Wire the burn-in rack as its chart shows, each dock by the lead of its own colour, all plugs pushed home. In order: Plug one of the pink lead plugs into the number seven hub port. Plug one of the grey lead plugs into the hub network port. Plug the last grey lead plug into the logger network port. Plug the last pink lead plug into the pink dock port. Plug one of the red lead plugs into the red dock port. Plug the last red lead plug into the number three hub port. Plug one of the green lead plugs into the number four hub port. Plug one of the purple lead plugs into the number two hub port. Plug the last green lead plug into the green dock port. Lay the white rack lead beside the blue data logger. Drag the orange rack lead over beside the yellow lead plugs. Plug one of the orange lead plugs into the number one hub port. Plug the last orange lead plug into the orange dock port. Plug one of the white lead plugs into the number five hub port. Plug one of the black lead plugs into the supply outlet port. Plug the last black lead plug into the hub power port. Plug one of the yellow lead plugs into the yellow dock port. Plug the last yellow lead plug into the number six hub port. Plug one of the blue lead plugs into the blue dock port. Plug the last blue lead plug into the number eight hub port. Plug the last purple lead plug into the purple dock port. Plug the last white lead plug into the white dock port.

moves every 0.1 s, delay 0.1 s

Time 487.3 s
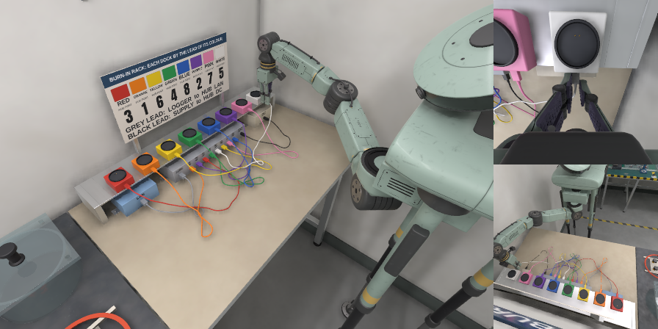C542 R520654530501600499563500577011e579620468

hold
hold
R497500503
R496500504
R495500504
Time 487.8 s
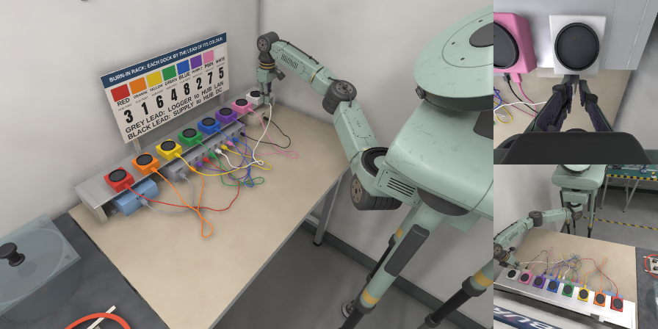C542 R519654530501600499563500577011e578620468

R495500504
hold
R495500504
hold
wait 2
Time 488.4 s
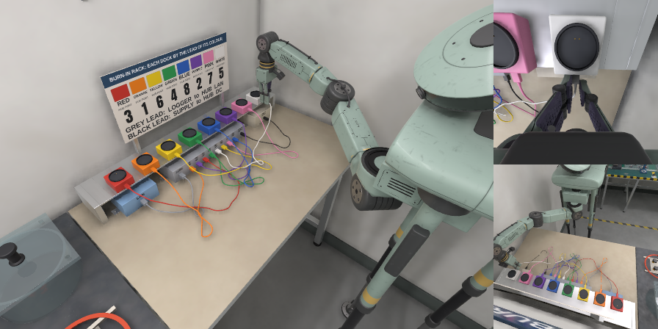C542 R519654530502600498563500577011e576620468

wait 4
R496500503
R498499502
R500499500
R501499499e510496500
R501499498
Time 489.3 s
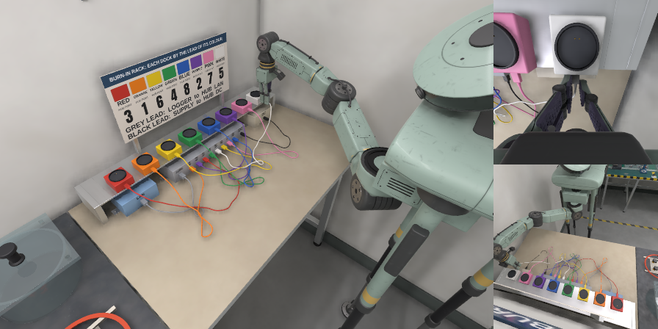C542 R519654530501600499563500577011e578620468

hold
hold
R501499499
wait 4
R501499499500500499514
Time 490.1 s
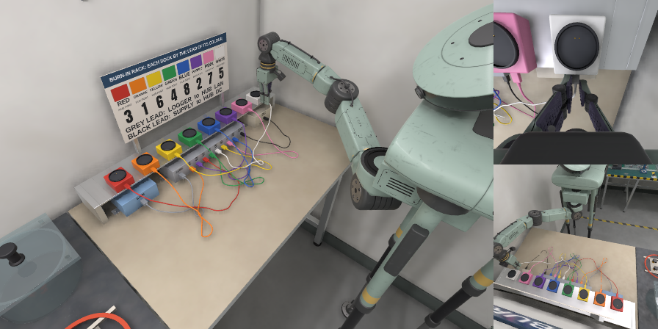C542 R519655530500600500563500577011e580619468

R501499499500500499513
hold
hold
hold
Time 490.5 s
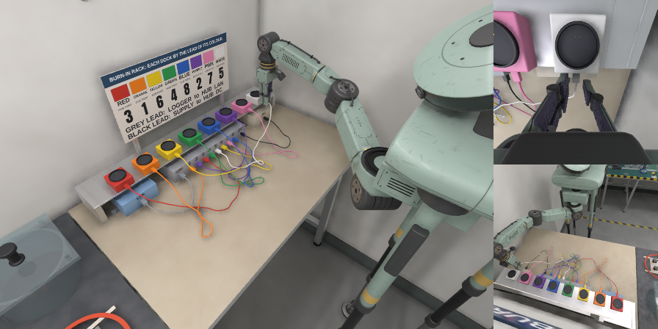C542 R520654530501600500563499577024e580619468

hold
R501490499
R502479496
R505469489
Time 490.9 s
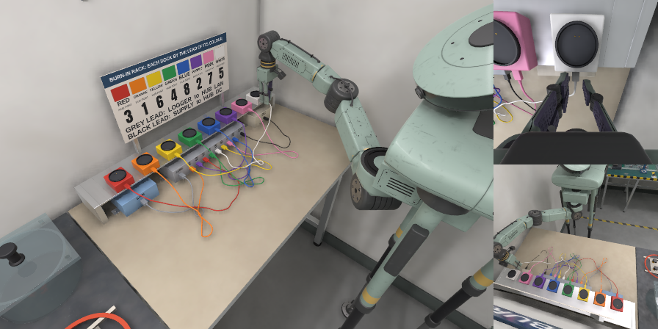C542 R520652530501600500563500577024e580618468

R507467481
R508470472500501500500
R507477464499501500540e529486496
R505483461499501500540
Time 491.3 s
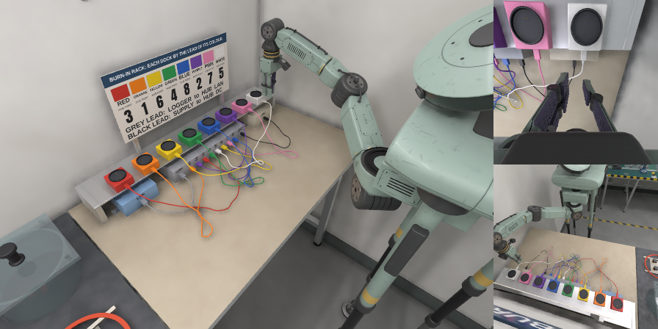C542 R523639521500600501564499577025e585612466

R503486461499501500540
R501489459499501500540
R499491457499501500540e519493495
R496493457499501500540
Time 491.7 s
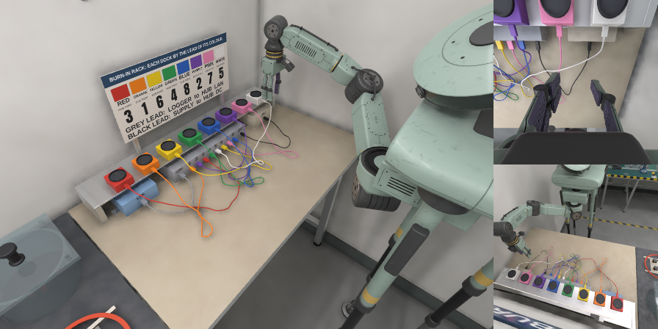C542 R523633504500600501565499576058e596608464

R493494455499500500540
R491495455499500500540e505494496
R490496456499500500540
R490496455e501492496
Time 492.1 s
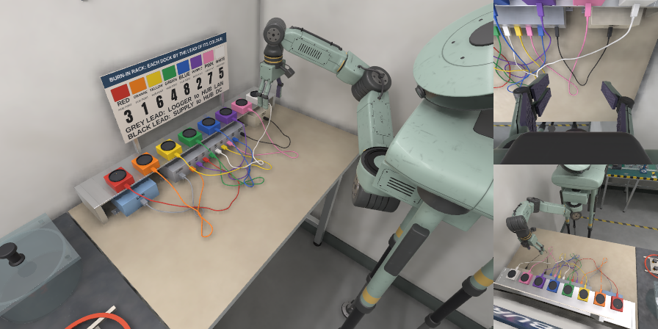C542 R520631485500600501565499576093e600605462

R491496456
R491496456
R491497456e496492495
R491497456
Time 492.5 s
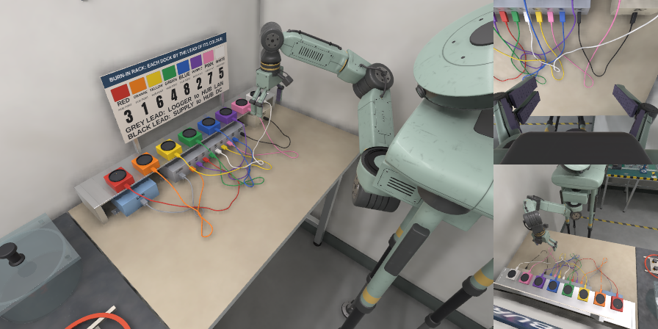C542 R516629467500600501565499576120e600602461

R491497456
R491497465e492491496
R493497476
R497498487
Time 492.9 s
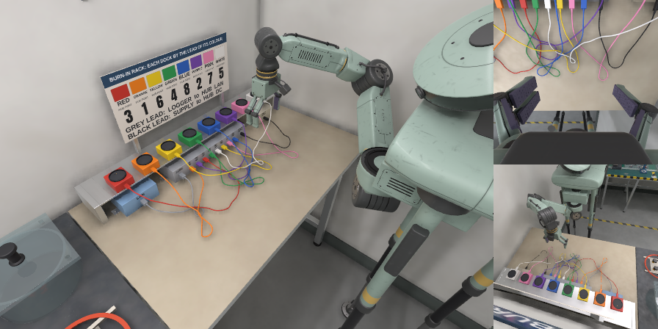C542 R513628452500600501565499576120e597598458

hold
hold
hold
hold
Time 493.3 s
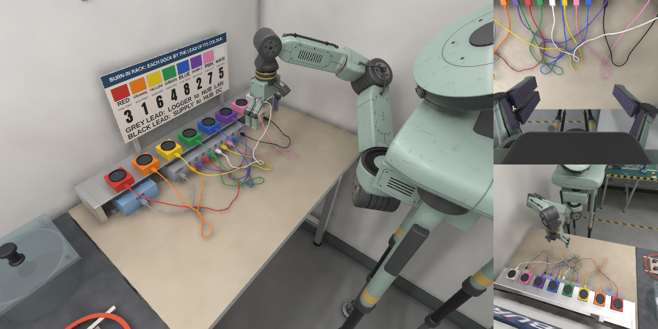C542 R512628448500600500565500576120e597597458

hold
hold
hold
hold
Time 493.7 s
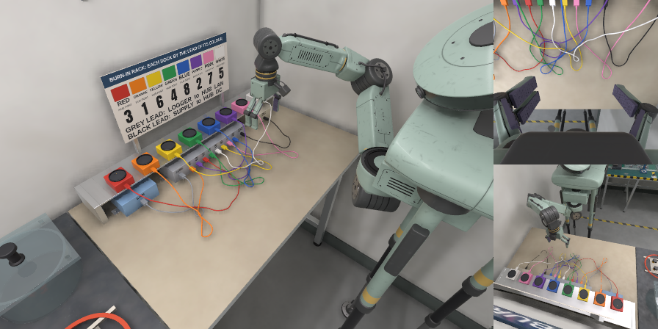C542 R512628448500600500565500576120e597597458

hold
hold
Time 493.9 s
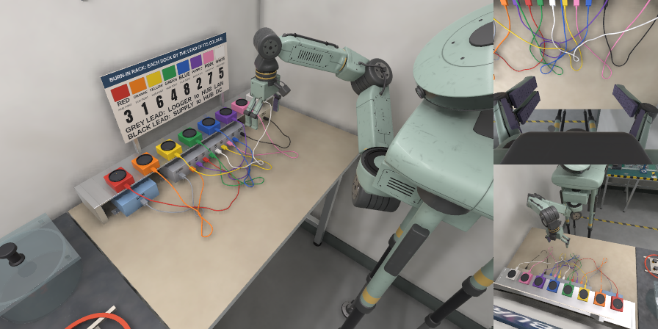C542 R512628448500600500565500576120e596597458

hold
hold
hold
hold
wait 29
done
